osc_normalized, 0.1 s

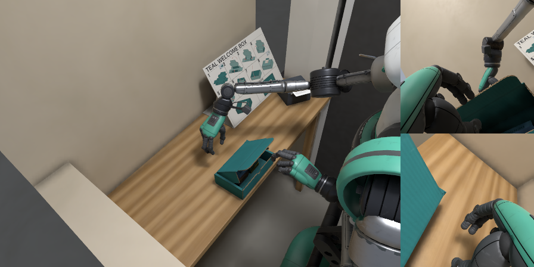R 558 -9 90, -1 0 -100, 19 98 0, 45, tips 15 17 124, 24 77 125, 6 77 126, -10 40 66, -21 39 60. L 300 11 159, 84 -9 -53, -53 5 -85, 30, tips 15 -24 125, 24 -70 125, 7 -69 126, -10 -40 66, -21 -39 59. Base. Camera 108 590 910, 47 -54 -70, -82 -55 -13

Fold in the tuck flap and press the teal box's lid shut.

[-0.049, -0.012, -0.047, 0.000, -0.001, -0.021, 0.06, 0.000, 0.000, 0.000, 0.000, 0.000, 0.000, 0.000, 0.000, 0.000, 0.000, 0.000, 0.000, 0.000, 0.000, 0.000, 0.070, -0.009, 0.031, 0.007, 0.005, -0.003, 0.37, 0.000, 0.000, 0.000, 0.000, 0.000, 0.000, 0.000, 0.000, 0.000, 0.000, 0.000, 0.000, 0.000, 0.000, 0.000, 0.000, 0.000, 0.000]
